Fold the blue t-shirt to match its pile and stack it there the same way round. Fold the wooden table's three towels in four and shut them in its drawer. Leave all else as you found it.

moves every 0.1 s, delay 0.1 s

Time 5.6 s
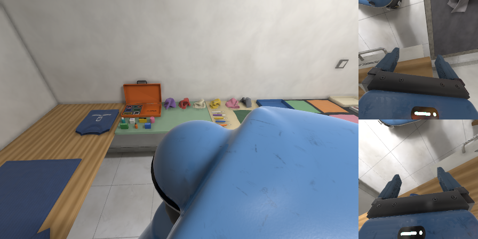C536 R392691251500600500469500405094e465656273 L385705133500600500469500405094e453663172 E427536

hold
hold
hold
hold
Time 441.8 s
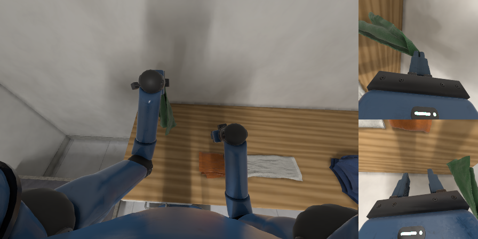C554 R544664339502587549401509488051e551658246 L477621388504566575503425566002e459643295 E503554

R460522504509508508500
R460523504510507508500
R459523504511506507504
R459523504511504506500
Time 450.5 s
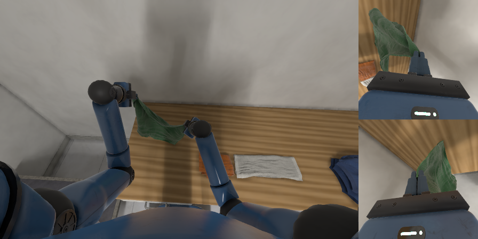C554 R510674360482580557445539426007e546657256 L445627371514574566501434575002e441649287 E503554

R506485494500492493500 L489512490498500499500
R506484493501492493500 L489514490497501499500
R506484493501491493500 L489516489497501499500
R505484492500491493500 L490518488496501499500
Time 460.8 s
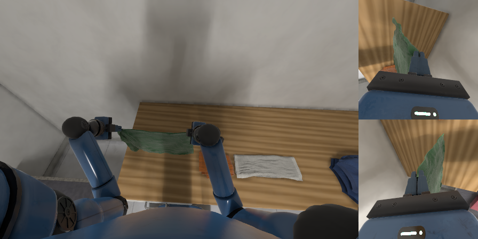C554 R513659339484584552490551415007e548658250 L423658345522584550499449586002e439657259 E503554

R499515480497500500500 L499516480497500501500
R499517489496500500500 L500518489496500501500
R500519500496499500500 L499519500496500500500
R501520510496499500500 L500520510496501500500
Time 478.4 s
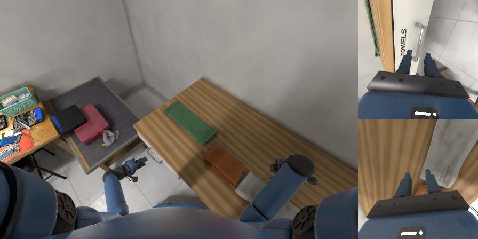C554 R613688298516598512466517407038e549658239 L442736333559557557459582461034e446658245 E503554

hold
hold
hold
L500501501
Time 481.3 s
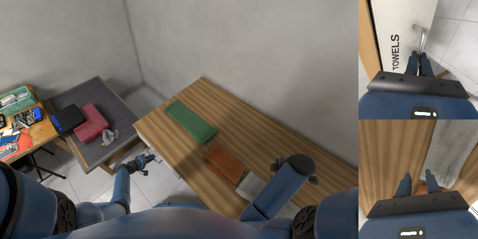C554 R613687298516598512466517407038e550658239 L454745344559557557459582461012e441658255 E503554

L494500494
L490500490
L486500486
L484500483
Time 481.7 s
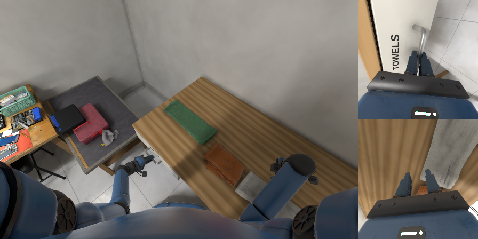C554 R613687298516598512466517407038e549658239 L451745341559556557460583461012e440658254 E503554

L483500483
L483500483
L483500483
L483500483
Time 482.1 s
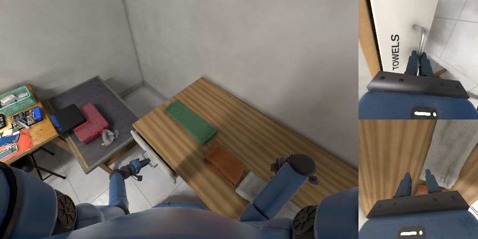C554 R613687298516598512466517407038e550658239 L446745336560556557460583461012e441658252 E503554

L483500483
L483500483
L483500483
L483500483
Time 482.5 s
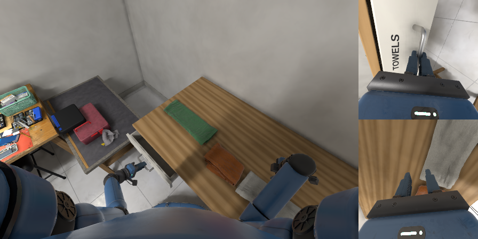C554 R613687298516598512466517407038e549658239 L439745329560556557460583461012e441658250 E503554

L483500483
L483500482
L483500482
L483500483
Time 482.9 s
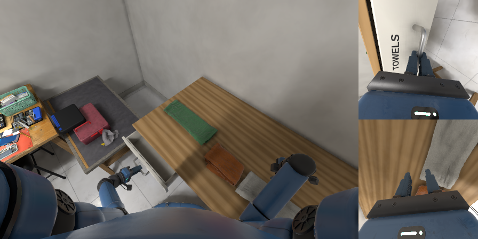C554 R613687298516598512466517407038e549658239 L433745323560556557460583461012e441658249 E503554

L484500483
L483500483
L483500483
L483500483
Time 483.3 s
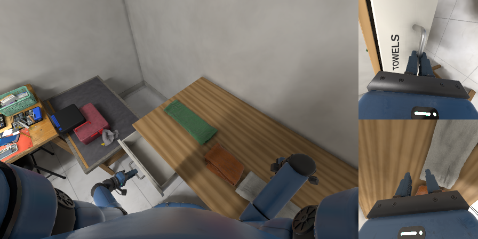C554 R613687298516598512466517407038e549658239 L427745317560556557460583461012e440658250 E503554

L483500483
L484500483
L485500484
L488500487
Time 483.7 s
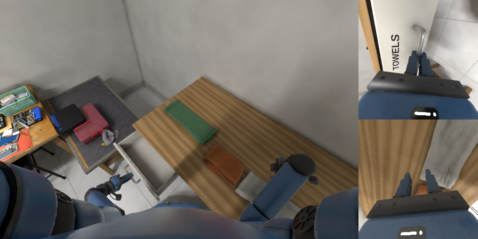C554 R613687298516598512466517407038e550658239 L421745312560556557460583461012e438658250 E503554

L491500490
L494500493
hold
hold
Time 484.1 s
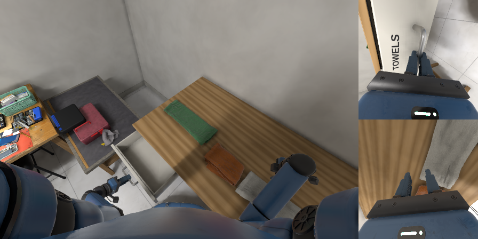C554 R613687298516598512466517407038e550658239 L419745309560556557460583461012e436658250 E503554

L492500491
L488500487
hold
L495500494
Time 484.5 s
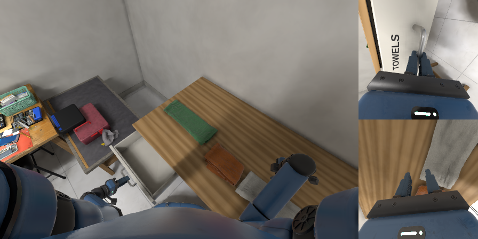C554 R613687298516598512466517407038e550658239 L416745307560556557460583461012e435658250 E503554

hold
hold
L496500494
L493500492
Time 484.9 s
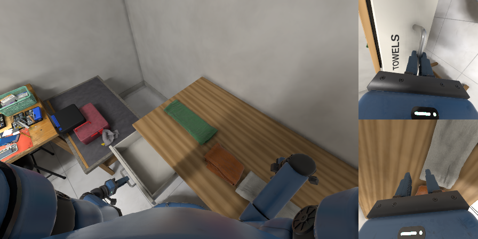C554 R613687298516598512466517407038e549658239 L416745307560556557460583461012e435658251 E503554

L490500489
L488500487
L487500486
L487500486
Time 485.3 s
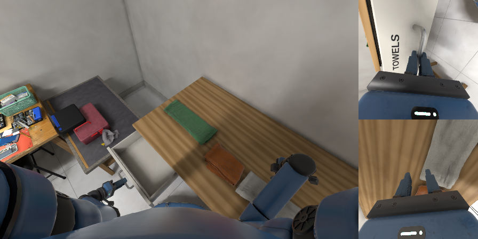C554 R613687298516598512466517407038e550658239 L413745304560556557460583461012e433657251 E503554

L489500488
L492500490
L494500493
hold
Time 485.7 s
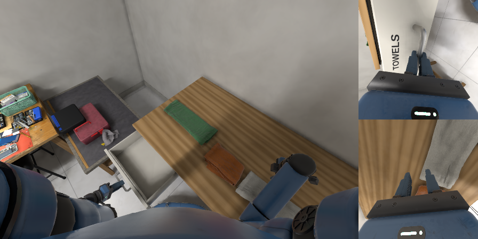C554 R613687298516598512466517407038e550658239 L410745301560556558460583461012e431657251 E503554

hold
L494500492
L490500489
L489500487
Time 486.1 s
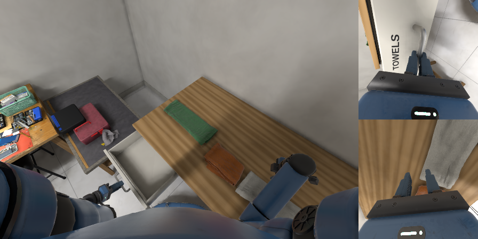C554 R613687298516598512466517407038e549658239 L409745300560556558460583461012e430657251 E503554

L489500488
L492500491
hold
hold
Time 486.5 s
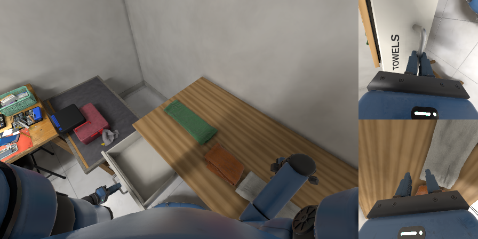C554 R613687298516598512466517407038e550658239 L406745297560556558460583461012e427656251 E503554

hold
L494500492
L490500488
L488500486
L488500487
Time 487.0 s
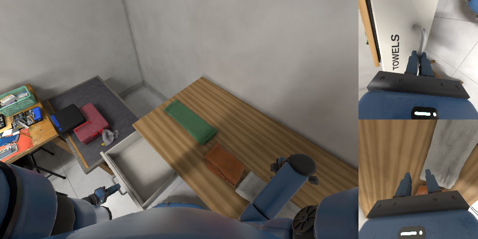C554 R613687298516598512466517407038e550658239 L404745295560556558460583461012e424656250 E503554

L492500490
hold
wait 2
L497500495500500501523
hold
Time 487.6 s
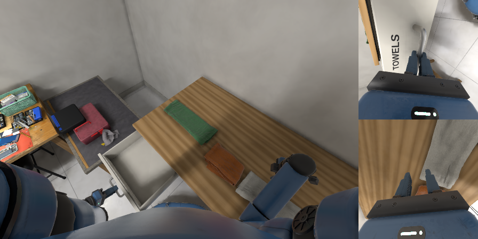C554 R613687298516598512466517407038e550658239 L402745293560556558460583461012e423656250 E503554

hold
hold
hold
hold
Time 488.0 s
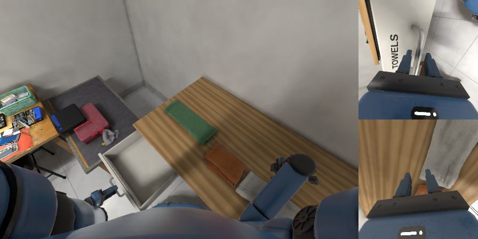C554 R613687298516598512466517407038e550658240 L402745293559556558460583461035e423656251 E503554

hold
L501500501
hold
hold
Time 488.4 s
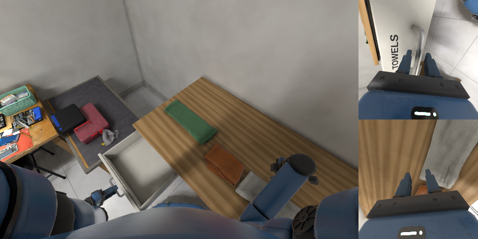C554 R613687298516598512466517407038e550658239 L402745293559556558459583461035e423656250 E503554

hold
hold
L495497495
L490493491
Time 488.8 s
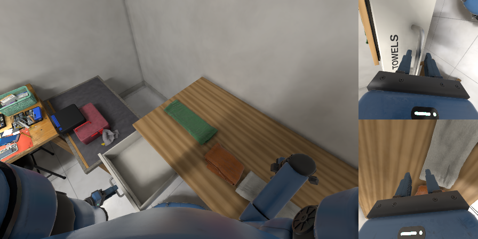C554 R613687298516598512466517407038e550658239 L401744292559556558459583461035e423656250 E503554

L488488489
L489483489499500500503
L492477494498500502500
L496471499497499504505
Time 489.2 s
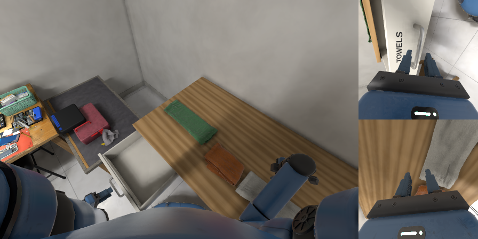C554 R613687298516598512466517407038e550658239 L397739288559557557459582460035e424656249 E503554

L498466502496498506500
L498464503495498509507
L497466503494498510500
L496471504493498509508
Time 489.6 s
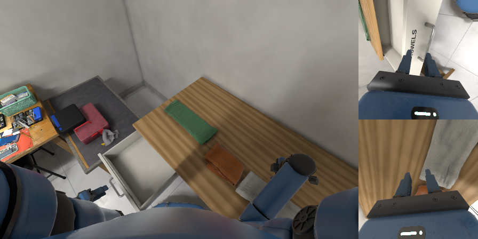C554 R613687298516598512466517407038e550658239 L395724289550568554451573453035e439658248 E503554

L495480505494499508500
L496488505494500507500
L496492507494500507500
L497493509495501508500
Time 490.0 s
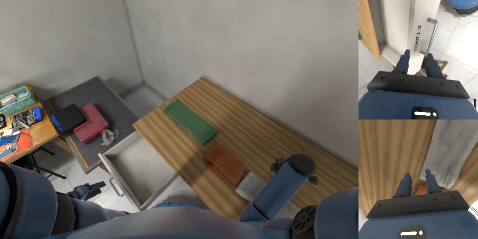C554 R613687298516598512466517407038e550658239 L393716291540579547443562445043e447658247 E503554

L497493511495503508500
L498494513495503508503
L498495515496504508500
L498495517496505508500
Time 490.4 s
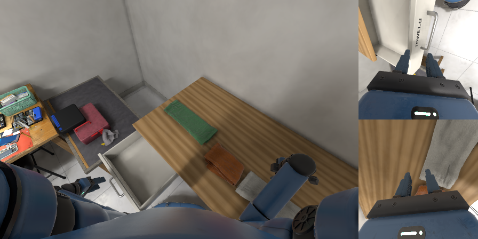C554 R613687298516598512466517407038e550658239 L392713296531587539434550443043e449658246 E503554

L499495519496506508500
L499495521496507509500
L499496523496508509500
L500496525496509509500
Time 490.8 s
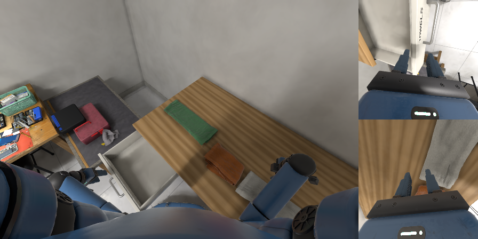C554 R613687298516598512466517407038e550658239 L392711305523592531423536448046e447658246 E503554

L500496527496510508500
L500496529496511508500
L500497531496511508500
L501497532496512507503
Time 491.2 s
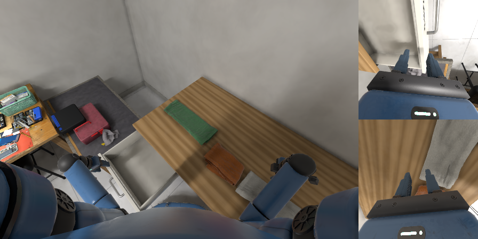C554 R613687298516598512466517407038e550658239 L392710317515597521412523459046e442658249 E503554

L502497534495514507500
L502498535495514507500
L502498537495515507500
L501498538494516506500
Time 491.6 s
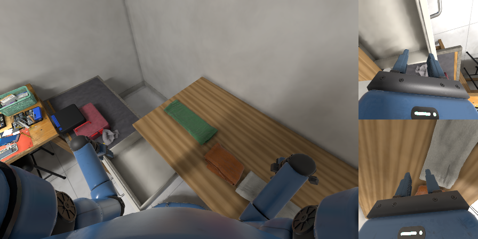C554 R613687298516598512466517407038e550658239 L392709332507599511403510477049e435657259 E503554

L501499537494515505500
L502499534495514504500
L502499528496512503500
L501499520497509502500
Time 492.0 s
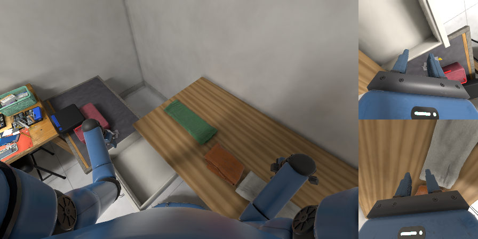C554 R613687298516598512466517407038e550658239 L393708348501600502400502499049e430653274 E503554

L500499511
hold
hold
hold
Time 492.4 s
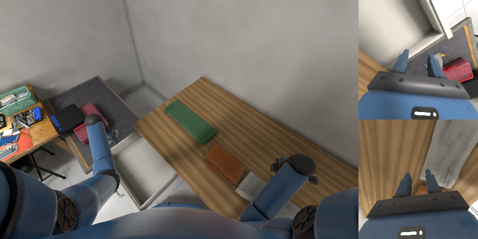C554 R613687298516598512466517407038e550658239 L393708352500600500400500505049e428650280 E503554

hold
hold
L500500499
hold
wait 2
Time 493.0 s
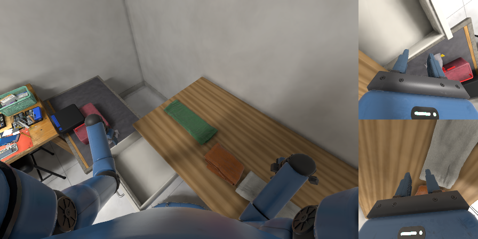C554 R613687298516598512466517407038e550658239 L393708352500600500400500505049e428651280 E503554

R500497500 L500498500
R500491500e500491500 L500491500e500491500
R500483500e500482500 L500482500e500482500
R500477499e500478500 L500477500e500478500
R500475499e501479501 L500475499e500479500
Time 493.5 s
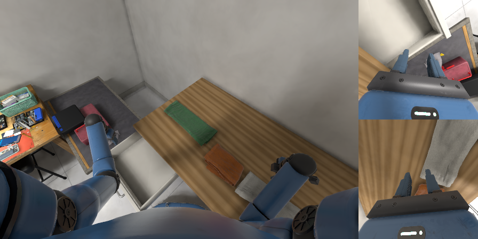C554 R613686298516598512466517407038e550658239 L393708352500600500400500505049e428651280 E503554

R500476500e501479501 L500476499e500480500
R500482500e500480500 L500482500e500480500
R500489500e498483498 L500490500e500483500
hold
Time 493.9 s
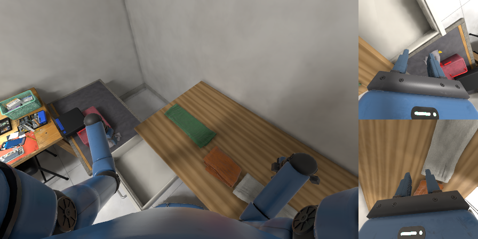C554 R613685298516598512466517407038e550658240 L393707352500600500400500505049e428651280 E503554

hold
hold
hold
hold
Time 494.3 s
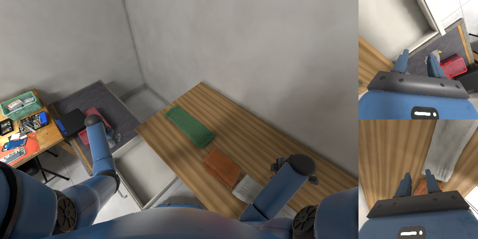C554 R613687298516598512466517407038e550658239 L393709352500600500400500505049e428651280 E503554

B500499498
B501499490
B502500478
B504501466
B505501455
